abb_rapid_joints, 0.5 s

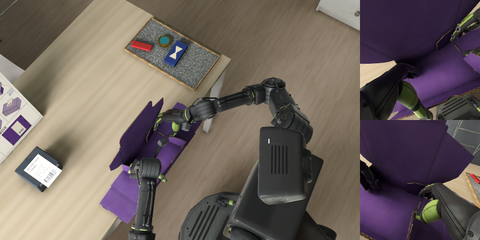R joints 25 48 -42 123 31 -64 69, 447 -143 815, 5 41 -91, 100 -9 1, 48, tips 18 32 124, 21 90 127, 0 100 125, -13 97 122, -27 96 107. L joints 51 23 -61 107 46 -96 68, 420 27 818, -36 -13 -92, -93 4 36, 96, tips 12 18 120, 21 -104 125, 4 -103 124, -16 -104 121, -28 -101 104. Torso joints 372. Base. Camera 159 422 2306, 16 -39 -91, -89 -46 4
T_ROB_R: MoveAbsJ [24.7,48.1,-41.8,122.7,31.2,-63.9,68.8], vmax, fine, tool0;
T_ROB_R: g_MoveTo 48.1;
T_ROB_R: Set_thumb [18.1,31.7,123.5];
T_ROB_R: Set_index [20.8,89.7,126.7];
T_ROB_R: Set_middle [0.1,99.9,124.9];
T_ROB_R: Set_ring [-12.8,97.1,121.5];
T_ROB_R: Set_little [-27.3,96.1,106.5];
T_ROB_L: MoveAbsJ [50.8,23.1,-60.8,106.9,45.6,-96.0,67.9], vmax, fine, tool0;
T_ROB_L: g_MoveTo 96.0;
T_ROB_L: Set_thumb [12.4,18.0,119.6];
T_ROB_L: Set_index [20.8,-104.3,124.7];
T_ROB_L: Set_middle [3.5,-103.3,124.2];
T_ROB_L: Set_ring [-16.3,-103.8,120.7];
T_ROB_L: Set_little [-28.5,-100.6,104.4];
Set_torso [372.2];
Set_base [0.0,0.0,0.0];

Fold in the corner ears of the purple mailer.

T_ROB_R: MoveAbsJ [23.8,50.5,-40.6,122.4,33.3,-61.7,68.3], vmax, fine, tool0;
T_ROB_R: g_MoveTo 56.1;
T_ROB_R: Set_thumb [18.8,23.4,124.8];
T_ROB_R: Set_index [20.8,93.5,125.8];
T_ROB_R: Set_middle [4.1,94.8,124.9];
T_ROB_R: Set_ring [-12.3,97.2,122.0];
T_ROB_R: Set_little [-27.5,97.8,106.2];
T_ROB_L: MoveAbsJ [49.8,22.9,-60.8,105.4,46.7,-94.8,67.4], vmax, fine, tool0;
T_ROB_L: Set_thumb [15.2,13.8,121.7];
T_ROB_L: Set_index [20.8,-105.8,124.5];
T_ROB_L: Set_middle [4.2,-106.0,125.1];
T_ROB_L: Set_ring [-12.8,-100.8,122.1];
T_ROB_L: Set_little [-28.4,-100.7,104.4];
